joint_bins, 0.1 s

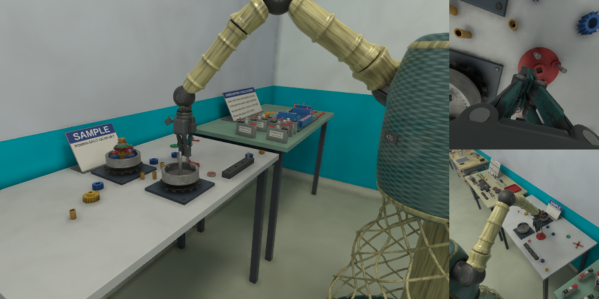R joints 127 6 -8 88 5 -38 19, 828 -354 80, 0 -1 -100, -53 -85 0, 0. Torso joints 633. Base. Camera 715 767 483, -4 -94 -33, -100 4 3

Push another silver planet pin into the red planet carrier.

131 129 127 131 128 127 127 55 128 128 128 128
